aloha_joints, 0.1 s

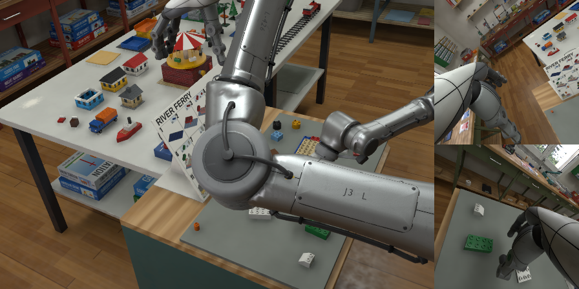R joints 13 53 -44 124 46 -53 -1, 478 -203 80, 0 0 -100, 54 84 0, 26, tips 15 21 122, 17 80 123, 7 47 80, -11 44 71. L joints 88 25 -39 95 52 -116 67, 675 -5 599, 0 0 -100, -100 0 0, 104, tips 9 10 133, 25 -112 135, 6 -113 135, -11 -113 131. Torso joints 914. Base. Camera 293 661 957, 37 -71 -60, -90 -42 -6
[1.538, 0.433, -0.673, 1.658, 0.906, -2.020, 1.166, 1.00, 0.009, 0.010, 0.133, 0.025, -0.112, 0.135, 0.006, -0.113, 0.135, -0.011, -0.113, 0.131, 0.233, 0.921, -0.765, 2.159, 0.810, -0.928, -0.023, 0.25, 0.015, 0.021, 0.122, 0.017, 0.080, 0.123, 0.007, 0.047, 0.080, -0.011, 0.044, 0.071, 0.914, 0.000, 0.000, 0.000]

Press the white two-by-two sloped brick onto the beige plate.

[1.537, 0.433, -0.672, 1.659, 0.906, -2.020, 1.166, 1.00, 0.009, 0.010, 0.133, 0.025, -0.112, 0.135, 0.006, -0.113, 0.135, -0.011, -0.113, 0.131, 0.328, 0.856, -0.872, 2.157, 0.856, -0.965, -0.125, 0.26, 0.015, 0.021, 0.122, 0.017, 0.080, 0.123, 0.007, 0.048, 0.080, -0.011, 0.044, 0.071, 0.914, 0.000, 0.000, 0.000]
